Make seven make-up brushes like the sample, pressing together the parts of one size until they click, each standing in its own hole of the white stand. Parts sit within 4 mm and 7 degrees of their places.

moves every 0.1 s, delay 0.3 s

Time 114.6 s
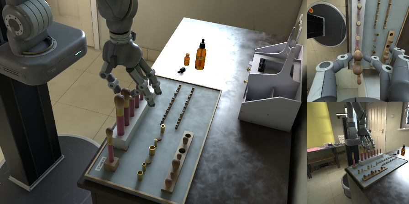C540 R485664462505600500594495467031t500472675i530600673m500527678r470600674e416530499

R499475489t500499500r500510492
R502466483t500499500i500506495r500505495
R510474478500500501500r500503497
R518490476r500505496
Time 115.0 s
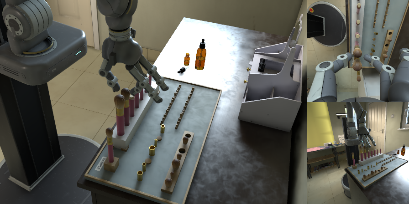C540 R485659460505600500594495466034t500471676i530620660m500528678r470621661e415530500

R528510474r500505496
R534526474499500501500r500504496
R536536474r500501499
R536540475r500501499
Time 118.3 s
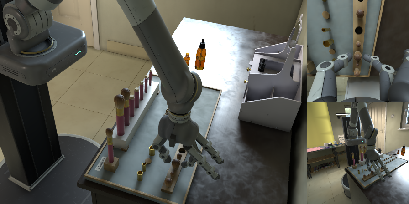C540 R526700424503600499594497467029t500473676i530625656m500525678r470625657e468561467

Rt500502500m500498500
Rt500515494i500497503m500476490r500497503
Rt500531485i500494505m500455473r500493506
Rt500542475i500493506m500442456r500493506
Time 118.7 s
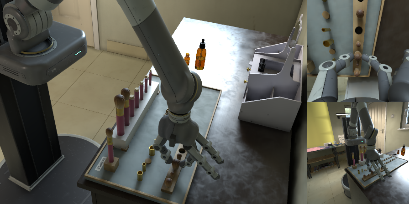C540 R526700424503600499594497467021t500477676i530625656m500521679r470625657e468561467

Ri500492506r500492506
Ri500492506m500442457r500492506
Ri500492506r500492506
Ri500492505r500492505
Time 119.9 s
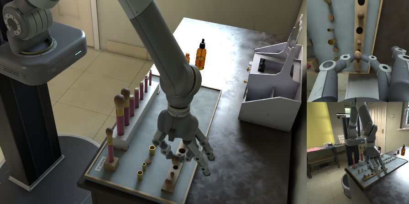C540 R524695425503600499594497467016t500480675i530600674m500519678r470600674e465558468

R469497528
R480502518
R491504509
R497503503
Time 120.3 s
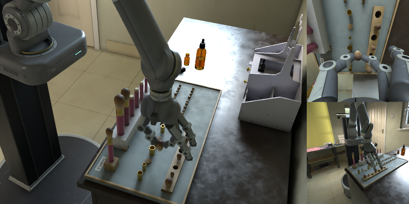C540 R510691438504600499594496467016t500480675i530595676m500519678r470598675e455547476

hold
hold
hold
hold
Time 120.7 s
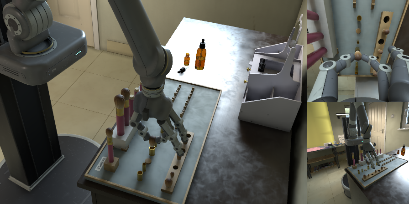C540 R507692440503600499594497466015t500480675i530594676m500519678r470598675e454546477

R500501499
R499503499500500499500
R499506499
R499508500500500499500
R500509500500500499500
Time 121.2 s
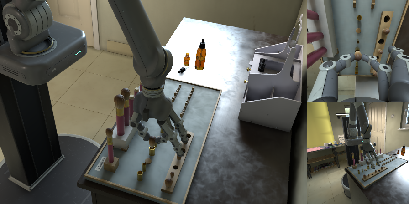C540 R507693440504600499594496467015t500480675i530594676m500519678r470598675e454547477

R499509500
R499509500
R499510500
hold
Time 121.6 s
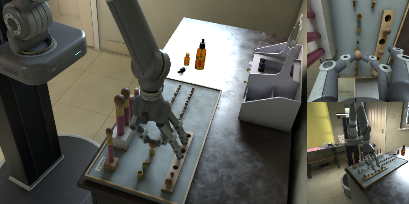C540 R507695440505600499594495467015t500480674i530594676m500519677r470598675e455547476

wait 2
R499510501500500500500
R499511501
R499511501499500500500
R499511501
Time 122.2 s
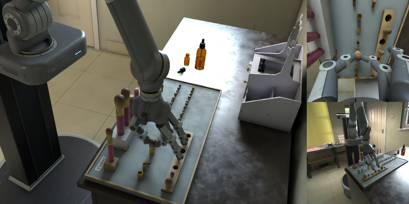C540 R507695440505600499594494467015t500481674i530594676m500520677r470598675e455548475

hold
R499511500
hold
hold
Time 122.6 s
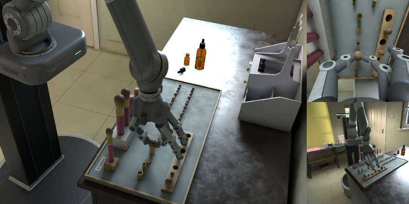C540 R507696440507600497594493467015t500481674i530594676m500520677r470598675e455548475

R499503500
R499495501
R499490502
R499484505
R501475511
R501464518
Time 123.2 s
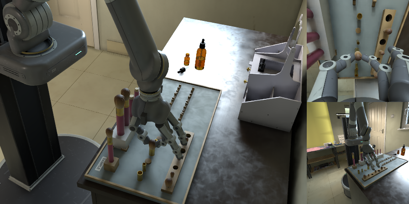C540 R507696440506600498594494467015t500481674i530594676m500519678r470598675e454547476

R499455524
R496452528
R493454530
R487458531
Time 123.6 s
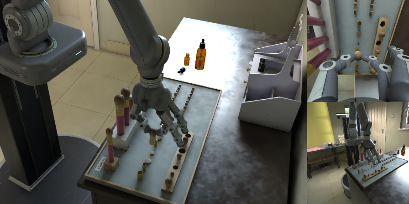C540 R507684445506600498594493467015t500481674i530594676m500519678r470598675e448541482

R478468534
R471480536
R470493532
R473501526
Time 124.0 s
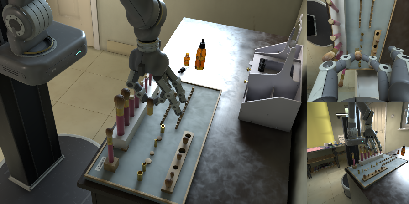C540 R504664458506600497594493467015t500481674i530594676m500519678r470598675e430533494

R482505517
R491506508
hold
R500501500
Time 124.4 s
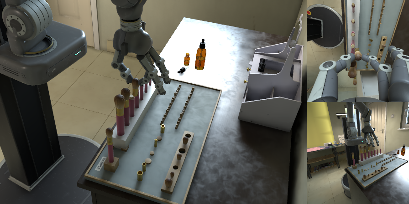C540 R490659472506600497594493467015t500481674i530594676m500519678r470598675e413530502

hold
hold
hold
R500502500500500499500
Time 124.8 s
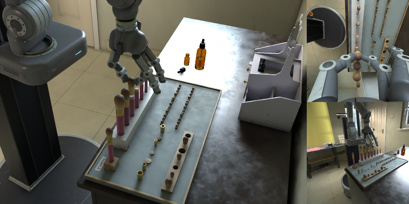C540 R489661474506600498594494467015t500481674i530594676m500519678r470598675e413530502

R500504500
R499506499499500499500
R499508499499500499500
R499508500500500499500
R500508500500500499500
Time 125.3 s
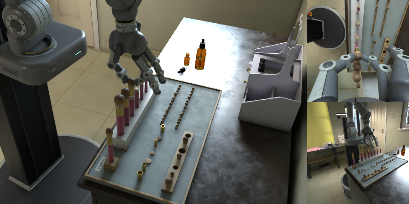C540 R489662474507600497594493467015t500481674i530594676m500519678r470598675e413530502

R500506500
R500504500
hold
R500502500
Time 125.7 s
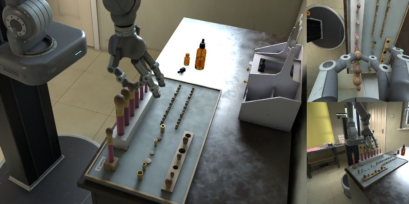C540 R489665473508600497594491467015t500481674i530594676m500519678r470598675e415530501

hold
hold
R500500500
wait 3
Rt500534482m500447465r500499500
Rt500515494m500475489
Rt500499500m500500501r500501500
Rt500498500m500501500r500501500
Rt500497500m500502500
Rt500497500m500503500
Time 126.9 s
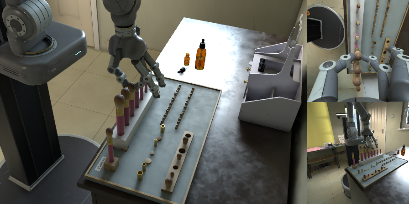C540 R489665473508600497594491467017t500480674i530594676m500520678r470597676e415530501

Rt500494500i500513494m500505499r500511494
Rt500492501i500517491m500505499r500515491
Rt500495501i500520488m500503500r500515491
Ri500516489r500511492
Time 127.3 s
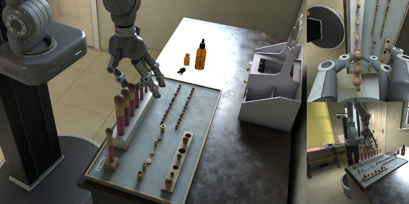C540 R489665473508600497594491467023t500477675i530594676m500524679r470598675e415530501

Ri500514490r500510492
R499495496i500510492m500499500r500508493
R499488491r500508493
R498476483501500501500r500506495
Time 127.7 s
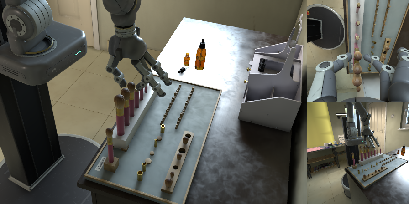C540 R489665473508600497594491467033t500471675i530619662m500527678r470616664e415530501

R498465476501500502500
R501468470501500502500
R506478466500500502500
R515497462500500502500
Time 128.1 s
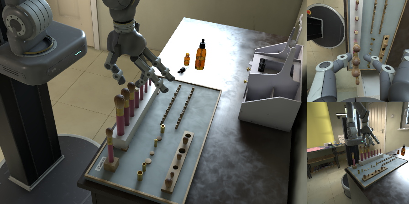C540 R488658468507600498594492467032t500471675i530624657m500527678r470624657e412530502

R522515460
R526527458500500501500
R526531458
R525533459
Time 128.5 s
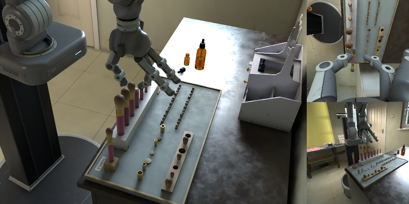C540 R494653450505600499594495467032t500471675i530624657m500527678r470625657e421531496

R524534460
R523536460499500500500
R523538461
R522539462
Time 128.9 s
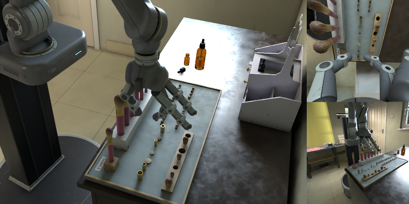C540 R504665434503600499594496467032t500471675i530624657m500527678r470625657e437536486

R521539463
R518537468500500499500
R515534474
R510525484
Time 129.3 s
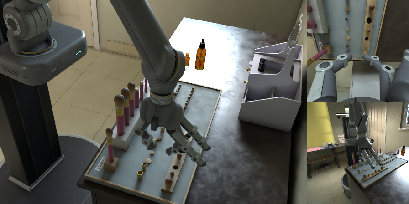C540 R514682417502600499594498467032t500471675i530624657m500527678r470625657e455549472

R505516493
R502507498
hold
hold
